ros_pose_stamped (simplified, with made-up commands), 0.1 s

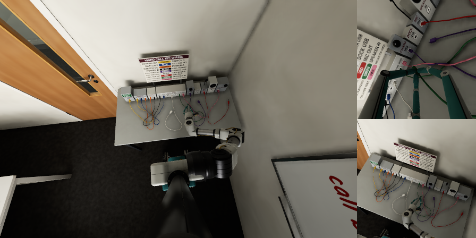R 585 -178 76, 86 -12 -50, -50 7 -87, 6, tips 0 -9 199, 9 4 199, -8 3 199. Base. Camera 31 -14 1203, 36 -4 -93, -13 -99 0
pose: {position: {x: 0.5852, y: -0.1784, z: 0.0761}, orientation: {x: -0.570, y: 0.652, z: -0.377, w: 0.329}}
gripper: {position: 0.0059}
thumb: {thumb_x: 0.0000, thumb_y: -0.0093, thumb_z: 0.1986}
index: {index_x: 0.0091, index_y: 0.0040, index_z: 0.1990}
middle: {middle_x: -0.0082, middle_y: 0.0033, middle_z: 0.1990}
base: {forward: 0.0000, left: 0.0000, turn_left: 0.000}

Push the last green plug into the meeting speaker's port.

pose: {position: {x: 0.6015, y: -0.2422, z: 0.0781}, orientation: {x: -0.575, y: 0.642, z: -0.377, w: 0.338}}
gripper: {position: 0.0030}
thumb: {thumb_x: 0.0000, thumb_y: -0.0095, thumb_z: 0.1985}
index: {index_x: 0.0074, index_y: 0.0046, index_z: 0.1985}
middle: {middle_x: -0.0062, middle_y: 0.0034, middle_z: 0.1987}
base: {forward: -0.0001, left: 0.0001, turn_left: 0.000}
